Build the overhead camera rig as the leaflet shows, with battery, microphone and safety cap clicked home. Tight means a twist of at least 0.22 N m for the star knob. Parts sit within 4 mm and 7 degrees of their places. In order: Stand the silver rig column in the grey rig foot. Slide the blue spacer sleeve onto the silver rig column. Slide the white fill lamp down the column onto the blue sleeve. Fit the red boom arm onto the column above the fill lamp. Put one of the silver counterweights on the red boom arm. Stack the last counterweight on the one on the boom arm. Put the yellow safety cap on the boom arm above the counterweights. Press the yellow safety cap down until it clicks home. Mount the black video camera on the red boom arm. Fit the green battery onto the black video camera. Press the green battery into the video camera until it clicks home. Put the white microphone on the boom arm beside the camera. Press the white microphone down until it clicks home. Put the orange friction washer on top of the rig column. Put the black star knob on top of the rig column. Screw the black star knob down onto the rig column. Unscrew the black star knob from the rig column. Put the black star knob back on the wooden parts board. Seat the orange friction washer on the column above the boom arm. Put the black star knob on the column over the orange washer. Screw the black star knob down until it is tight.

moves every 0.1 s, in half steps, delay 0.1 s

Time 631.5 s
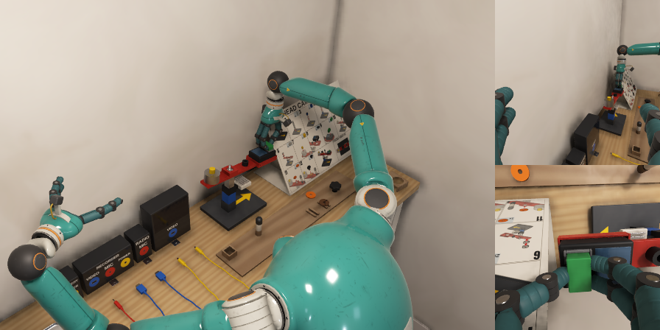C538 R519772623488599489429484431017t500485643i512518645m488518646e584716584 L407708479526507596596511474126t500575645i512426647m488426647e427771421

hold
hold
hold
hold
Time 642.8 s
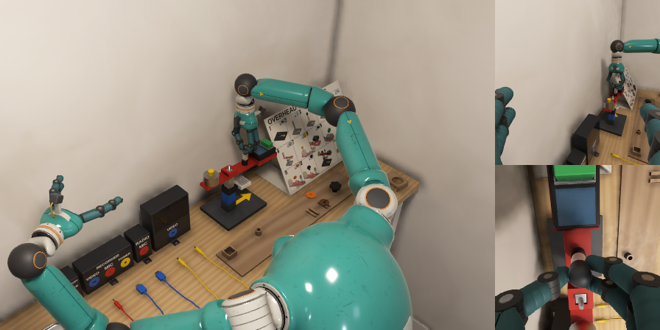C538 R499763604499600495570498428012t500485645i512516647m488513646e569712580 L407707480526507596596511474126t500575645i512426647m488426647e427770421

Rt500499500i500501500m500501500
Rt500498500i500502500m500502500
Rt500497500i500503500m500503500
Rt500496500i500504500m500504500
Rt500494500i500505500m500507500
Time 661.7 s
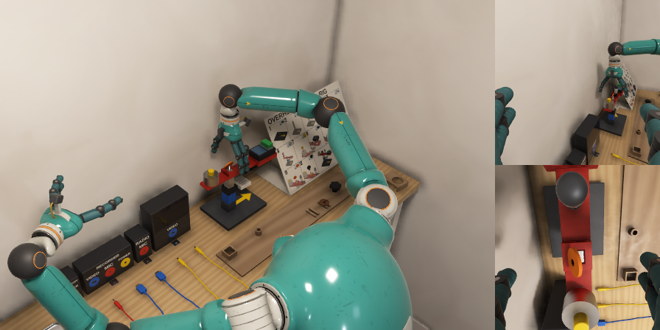C538 R486764590497600496570499429125t500428646i512571647m488571647e561711578 L407707480526507596596511474126t500575645i512426647m488426647e427770421

R530436508513486505500t500510499i500490499m500489499
R557434514523482512500t500507500i500490500m500489500
R583456520532480517500t500505500i500489500m500489500
R599484526536480517500t500505500i500489500m500488500
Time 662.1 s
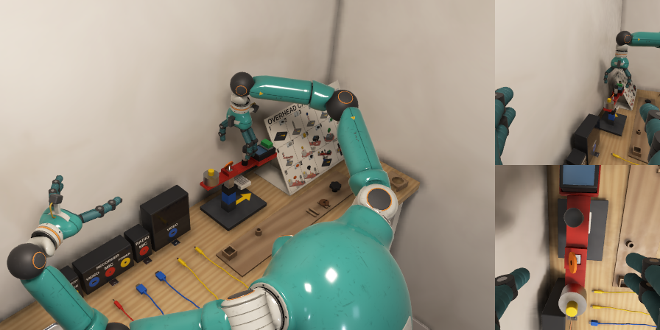C538 R494751593490599508577513437098t500441646i512556647m488556647e570705578 L407707479526506596596511474126t500575645i512426647m488426647e427770421

R604506526533478516500t500506500i500489500m500489500e644500499
R601520525525478511500t500507500i500489500m500489500
R598532524515478504500t500508500i500489500m500489500
R593542526505478498500t500509500i500495500m500495500
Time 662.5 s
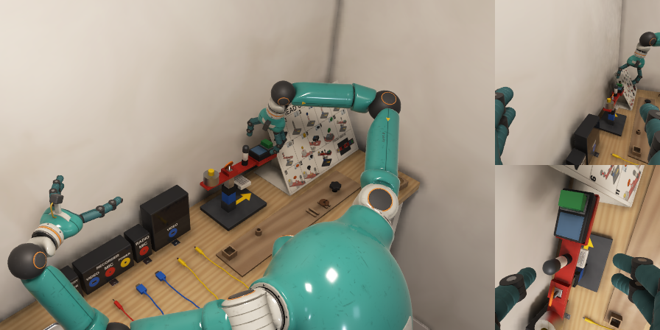C538 R517753599477593528583533456077t500449646i512543647m488542647e601705578 L407707480526506596596511474126t500575645i512426647m488426647e427770421

R589550528496480491500t500509500i500495500m500495500
R587556527492480486500t500509500i500496500
R586558525489480485500t500499500i500498500m500498500
R586558525490480487500t500502499i500495499m500495499
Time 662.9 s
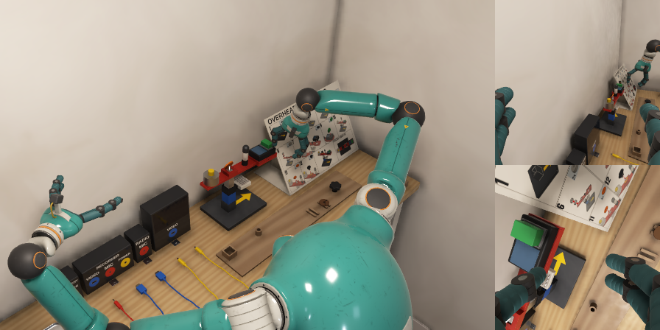C538 R534763604479595523590528467062t500458646i512537647m488537647e619712575 L407707480526506596596511474126t500575645i512426647m488426647e427770421

R587558527490478487500t500504500i500499500m500499500
R584556526489478485500t500505500
R584556526489480485500t500501500i500499500m500501500
R584558526492480486500t500502500i500500499
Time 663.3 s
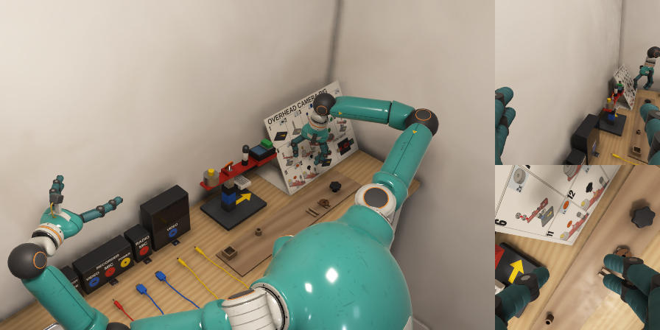C538 R555777611487598512597515482056t500462646i512535647m488535647e628715571 L407707480526507596596511474126t500575645i512426647m488426647e427770421

R584558526492478486500i500500499
R584558526492478486500i500501500
R581558525490480487500
R572558523492482488500
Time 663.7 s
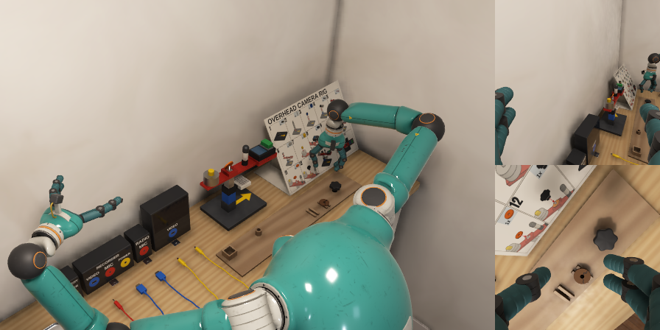C538 R574790616496600504600505497055t500463646i512535646m488535646e633718568 L407707480526507596596511474126t500575645i512426647m488426647e427770421

R548552514496486491500
R523544507498490495500
R507526501
hold
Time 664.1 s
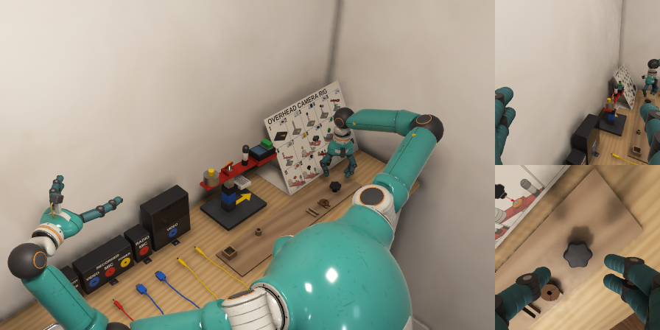C538 R583801619501600500600499507055t500463646i512536646m488535646e633719569 L407707480526507596596511474126t500575645i512426647m488426647e427770421

R500500500
hold
R498504501
R498518501
R500536500499500503500
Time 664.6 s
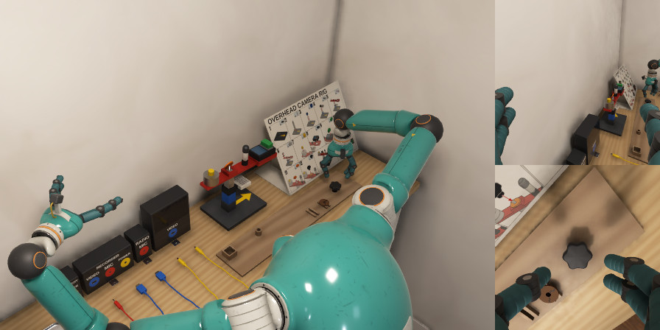C538 R583801619501600500600499507055t500463646i512536646m488535646e632720569 L407707480526507596596511474126t500575645i512426647m488426647e427770421

R500546500
R500546500
R500540500500498500500e484502509
R499530498t500504500i500496500m500496500
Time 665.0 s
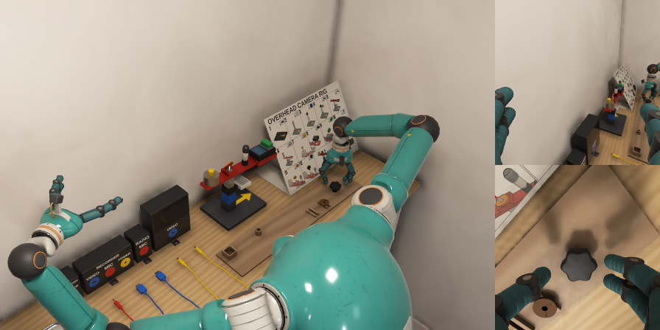C538 R583810619500600500600500507055t500463646i512536646m488535646e630721571 L407707480526507596596511474126t500575645i512426647m488426647e427770421

R497514499501500502500t500505500i500495500m500495500
Rt500505500i500495500m500495500
Rt500505500i500495500m500495500
Rt500505500i500495500m500495500
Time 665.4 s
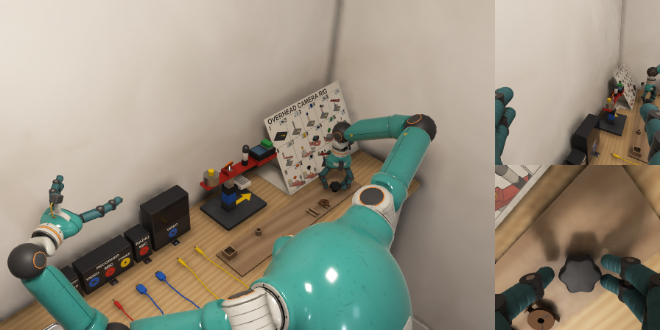C538 R583815619499600500600501507048t500467646i512532646m488532647e629721572 L407707480526507596596511474126t500575645i512426647m488426647e427770421

Rt500505500i500495500m500495500
Rt500505500i500495500m500495500
Rt500505500i500495500m500495500
Rt500502500i500495500m500495500
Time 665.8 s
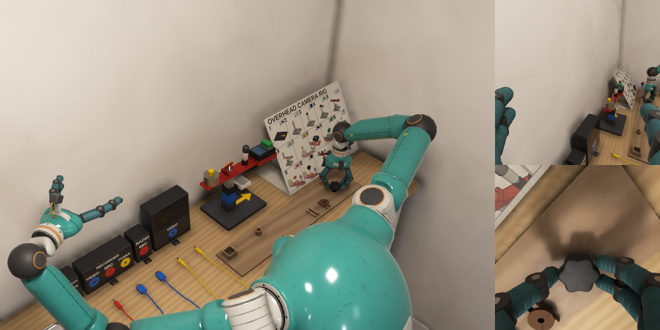C538 R583815619499600500600501507035t500473646i512526646m488525647e629721572 L407707480526507596596511474126t500575645i512426647m488426647e427770421

Rt500504498i500497499m500497499
Rt500513495i500492497m500492497
Rt500521492i500487495m500486495
R498496501t500522492i500484495m500484495
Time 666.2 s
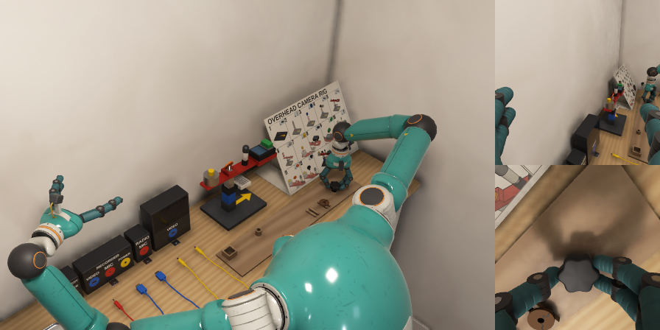C538 R583815619499600500600501507031t500475645i512524646m488523646e629721572 L407707480526507596596511474126t500575645i512426647m488426647e427770421

R493478499500496500500
R486458498500488500500
R465442491500472500500
R445434485500456500500
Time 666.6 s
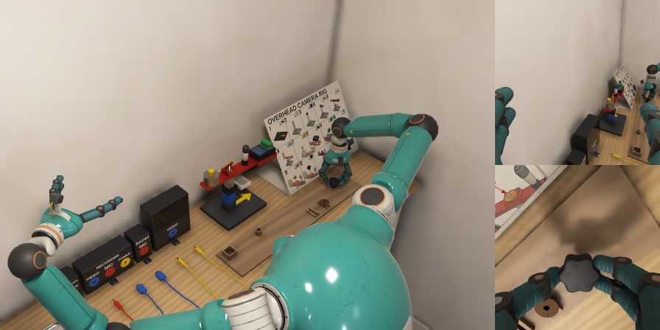C538 R580808619499600500599501514030t500476645i512524646m488523646e630720571 L407707480526506596596511474126t500575645i512426647m488426647e427770421

R434428484500448500500
R433428482500448500500
R433428482500448500500
R433428482500448500500
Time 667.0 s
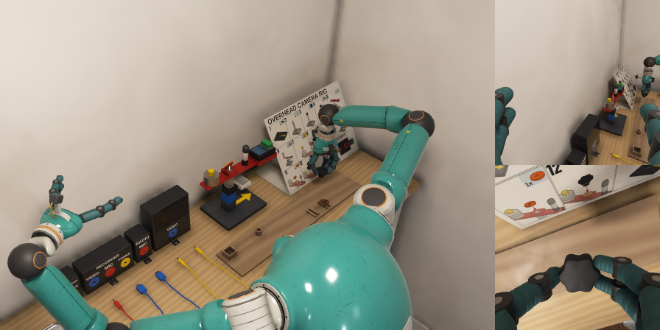C538 R566793615499600501587500550030t500476645i512524646m488523646e627718573 L407707480526507596596511474126t500575645i512426647m488426647e427770421

R434426484500448500500
R434426484498448501500
R431428483498448501500e455478516
R433428482500448500500e449474514
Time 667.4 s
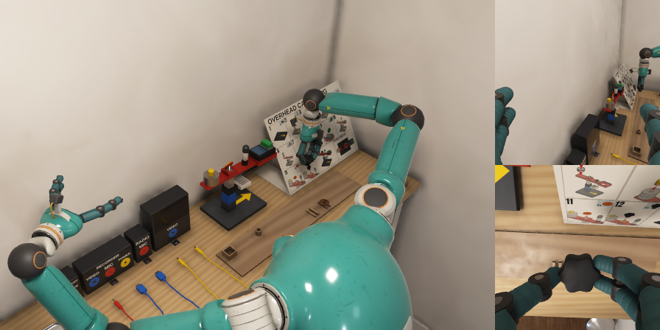C538 R552776611499600500560501580030t500476645i512524646m488523646e619716576 L407707480526507596596511474126t500575645i512426647m488426647e427770421

R434426484500448500500
R434428484500448500500
R433426482500448500500
R433428482500448500500
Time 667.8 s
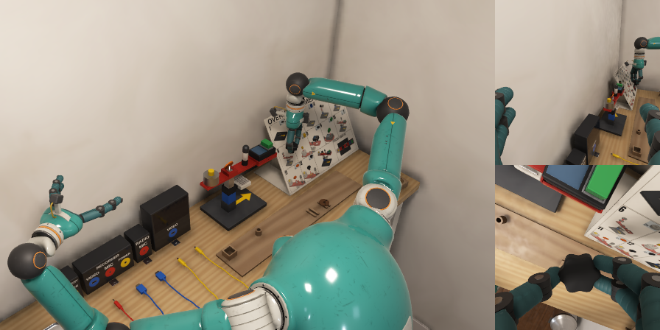C538 R537760607499600500524500597030t500476645i512524646m488523646e608710578 L407707480526506596596511474126t500575645i512426647m488426647e426770421

R431430483500448500500
R431432483500448500500
R428442482500448500500
R423454480500448500500e422476491
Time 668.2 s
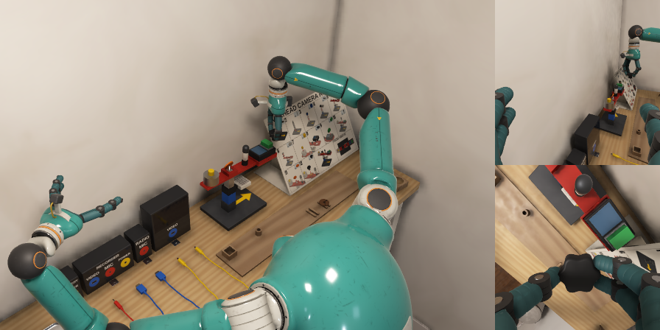C538 R524747603499600500489500599030t500476645i512524646m488523646e593706579 L407707480526507596596511474126t500575645i512426647m488426647e426770421

R418468478500448500500
R412478476500448500500
R411498477500448500500
R416514479498450501500
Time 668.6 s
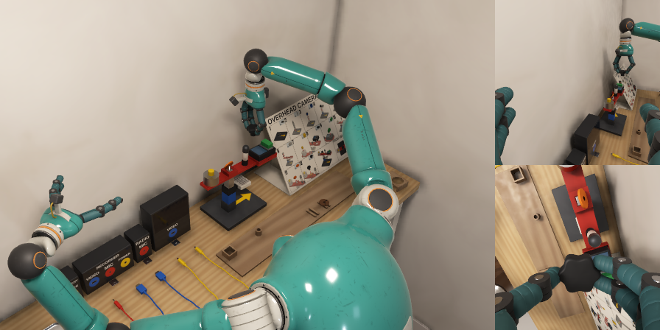C538 R503739597499600499447500585030t500476645i512524646m488523646e574702577 L407708480526507596596511474126t500575645i512426647m488426647e427770421

R431536483499452503500
R450556485501456502500
R470570492500464500500
R487574495500474500500
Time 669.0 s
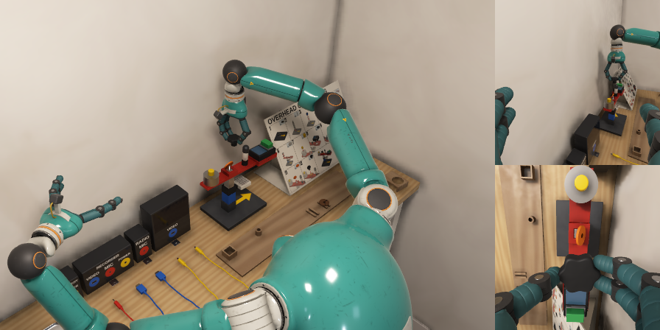C538 R490748593499600499421500562030t500476645i512524646m488523646e561706576 L407707480526507596596511474126t500575645i512426647m488426647e427770421

R497566499501482502500
R500548500499486503500
R500526500
hold
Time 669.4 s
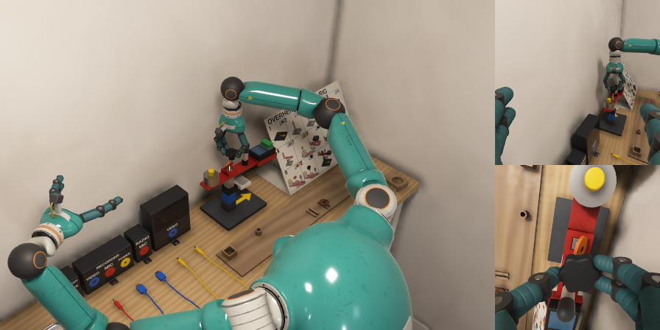C538 R489760593498600498414499551030t500476645i512524646m488523646e561713579 L407707480526507596596511474126t500575645i512426647m488426647e427770421

hold
hold
R492504488502500499500
R488510477e491492495
R490512483502500499500e494494496
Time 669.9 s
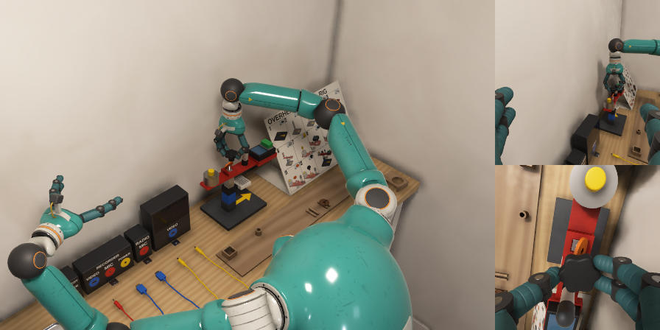C538 R488761593498600498414499551030t500476645i512524646m488523646e561713579 L407707480526507596596511474126t500575645i512426647m488426647e427770421

R498512495
R500510500
R500514500
R500516500
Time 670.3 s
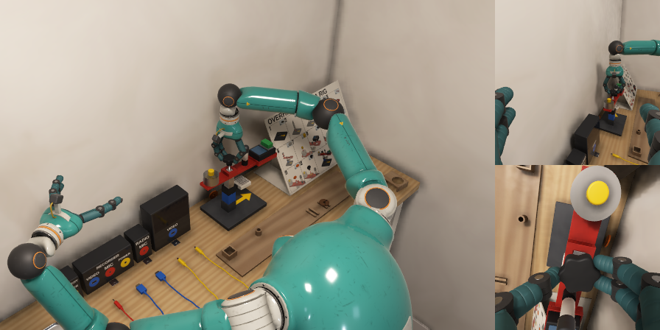C538 R487763590499600499414499551030t500476645i512524646m488523646e561713578 L407707480526506596596511474126t500575645i512426647m488426647e426770421

R500516500
hold
hold
hold
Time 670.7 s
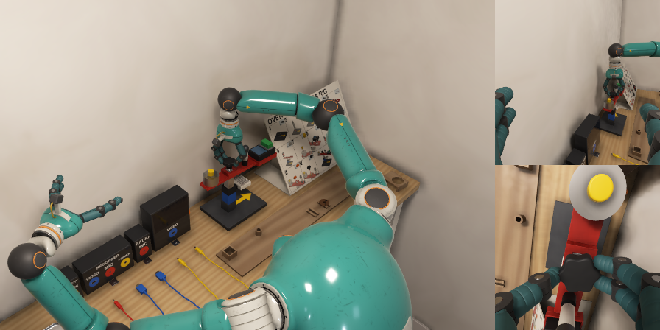C538 R487767590499600499414499551030t500476645i512524646m488523646e561714579 L407707480526507596596511474126t500575645i512426647m488426647e426770421

hold
hold
hold
R499500498499546498500t500525489i500479492m500479492
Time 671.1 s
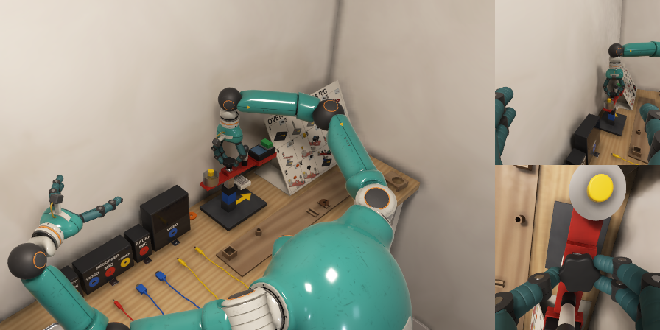C538 R487767590498600500414499551030t500476645i512524646m488523646e561714579 L407707480526507596596511474126t500575645i512426647m488426647e426770421

R499500498499594498500t500527489i500478492m500478492
R499500498500612500500t500528488i500477491m500477491
R499500498500614500500i500477492
R500500500500614500500e497484493
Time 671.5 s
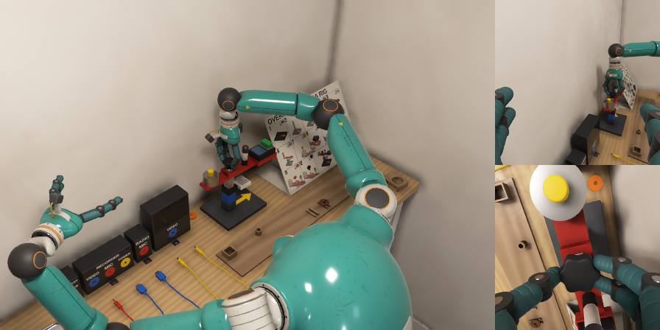C538 R486767590499600499454500589030t500477645i512523646m488523646e561714579 L407707480526507596596511474126t500575645i512426647m488426647e426770421

R498500501500612500500
R498498501500612500500
R497500499500614500500
R498500501500614500500e497484493
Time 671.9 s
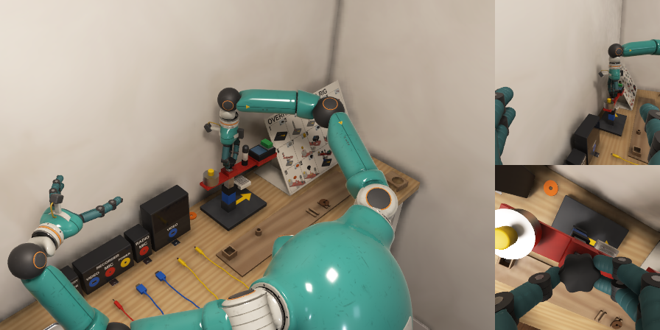C538 R486767590499600499536501593030t500477645i512524646m488523646e560711577 L407707480526507596596511474126t500575645i512426647m488426647e427770421

R498498501500612500500
R500500500502612499500
R500500500502614499500
R501498502500614500500
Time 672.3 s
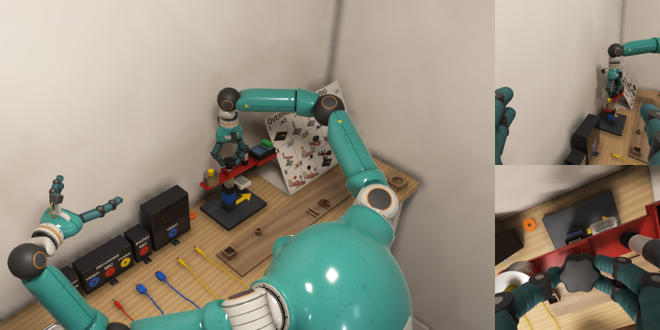C538 R486767590498600499594502535030t500477645i512524646m488523646e560708576 L407707480526507596596511474126t500575645i512426647m488426647e427770421

R501498502500614500500e496482491
R501498502500612500500
R501500502500612500500
R501498502500614500500
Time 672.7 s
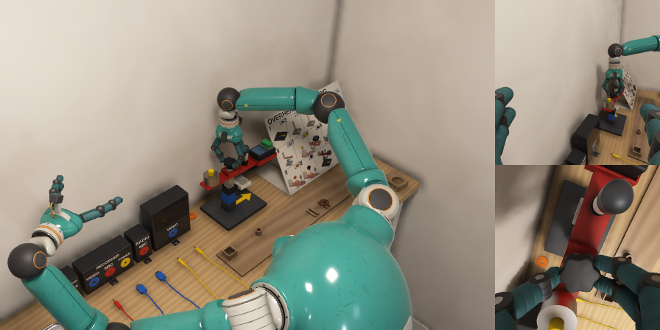C538 R486767590498600499588501452030t500477645i512523646m488523646e559705574 L407707480526507596596511474126t500575645i512426647m488426647e427770421

R503498501500614500500
R503498501502614499500e495480489
R503498501501612497500
R503498501500612500500
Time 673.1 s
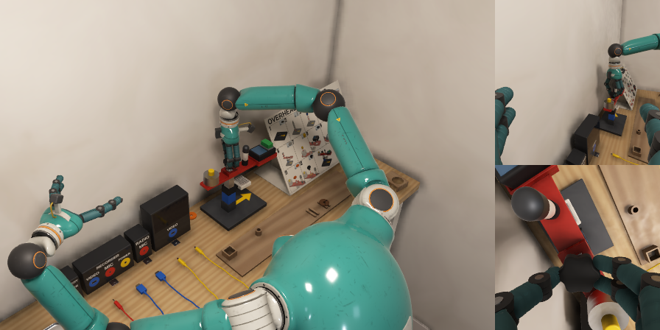C538 R486767591498600499532500405030t500477645i512523646m488523646e559702573 L407707480526507596596511474126t500575645i512426647m488426647e427770421

R503498501500614500500e498478486
R504498498502614499500
R504498498502612499500
R504498498502614499500
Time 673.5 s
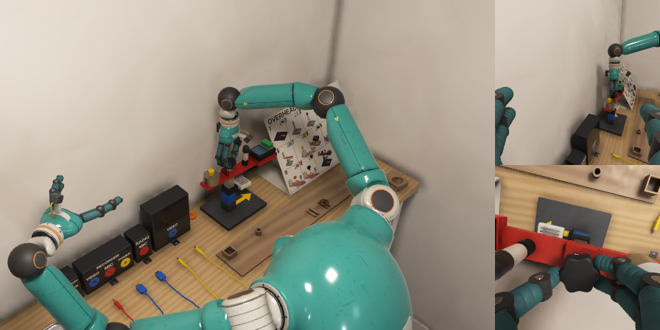C538 R486767591499600499441498419030t500476645i512523646m488523646e558698570 L407707480526507596596511474126t500575645i512426647m488426647e426770421

R502498499502608499500t500521492i500483494m500483495
R502498499501568497500t500507498i500494499m500494499
R502498499499526498500t500499500i500501500m500501500
R503500501500506500500t500498500i500502500m500502500
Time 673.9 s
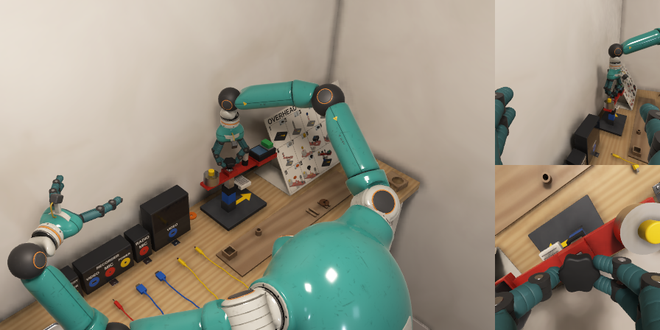C538 R486767590499600499403498477031t500476645i512524646m488523646e557695567 L407707480526506596596511474126t500575645i512426647m488426647e426770421

R503500501t500497500i500503500m500503500
R500500500t500496500i500503500m500503500
Rt500494500i500507500m500507500
Rt500495500
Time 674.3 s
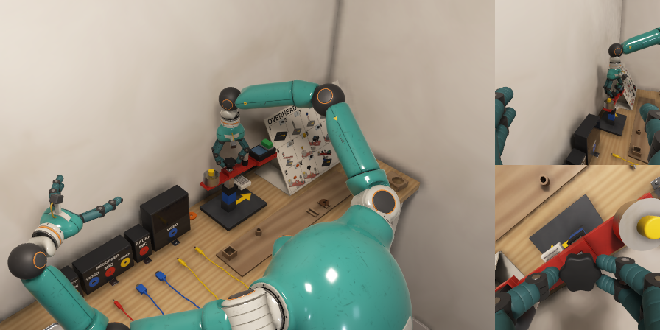C538 R487767590498600499402498480038t500472645i512527646m488527646e557694567 L407707480526507596596511474126t500575645i512426647m488426647e426770421

Rt500496500i500504500m500504500
Ri500501500
R500500500500474500500
R498500501500428500500
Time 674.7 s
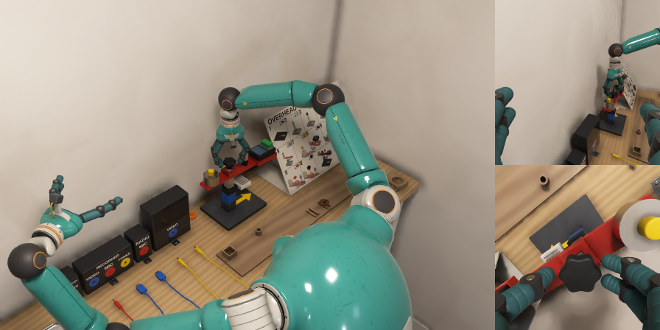C538 R487767590499600499402498480048t500467645i512533646m488532646e557695567 L407707480526507596596511474126t500575645i512426647m488426647e426770421

R497502503500396500500
R496502502500386500500
R498500501500384500500e502514510
R498498501500386500500
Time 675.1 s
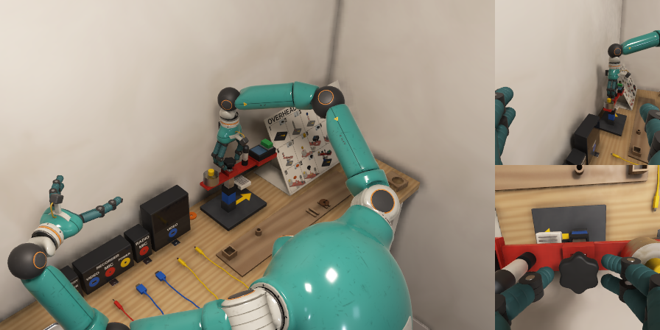C538 R486767591499600500436499423049t500467645i512533646m488532646e558698570 L407707480526507596596511474126t500575645i512426647m488426647e426770421

R497498499500386500500
R499502498500384500500
R497502499500384500500
R498500501500384500500
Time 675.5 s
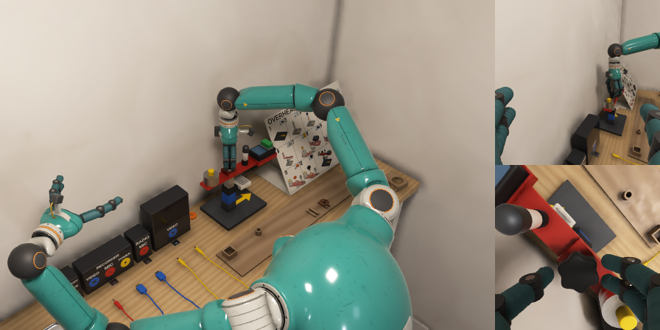C538 R486767591498600500518500402049t500467645i512533646m488532646e559702572 L407708480526507596596511474126t500575645i512426647m488426647e427770421

R497498499500384500500e501512506
R499500498500386500500
R499500498500386500500
R500502500500384500500
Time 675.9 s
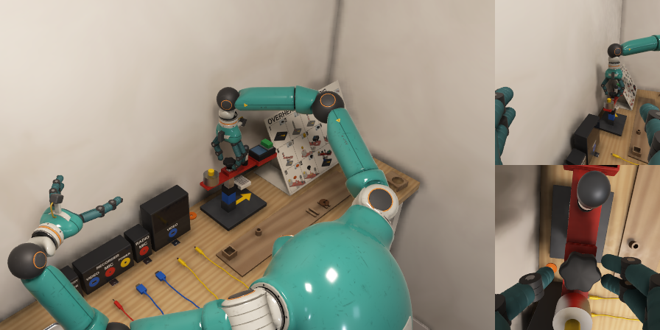C538 R485767590498600500586501450049t500467645i512533646m488532646e559705574 L407707480526506596596511474126t500575645i512426647m488426647e427770421

R499500498500384500500
R501500497500384500500e500508504
R501500497500384500500
R501500497500384500500
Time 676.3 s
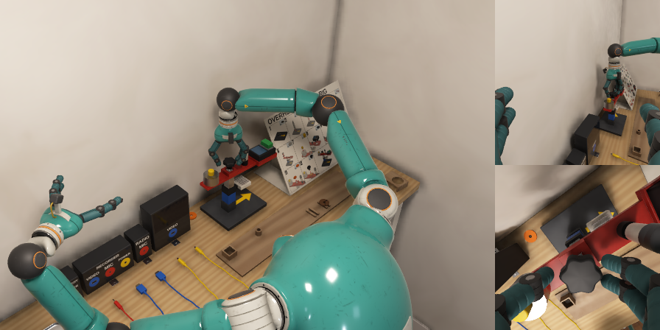C538 R486767590498600500597502524049t500467645i512533646m488532646e560708576 L407707480526507596596511474126t500575645i512426647m488426647e427770421

R500502500499386498500
R500500500500386500500
R499500498500384500500e502508504
R502498499500384500500
